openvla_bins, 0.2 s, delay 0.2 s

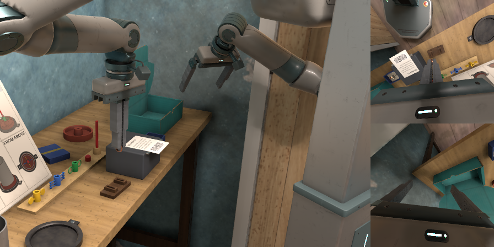R 53 -125 1451, -31 56 77, -88 12 -45, 128. L -161 45 1073, -7 92 37, -61 26 -75, 4. Base. Camera 575, 6 -92 -37

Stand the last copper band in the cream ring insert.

128 128 128 128 128 128 255 134 117 144 126 155 139 9 128 128 128
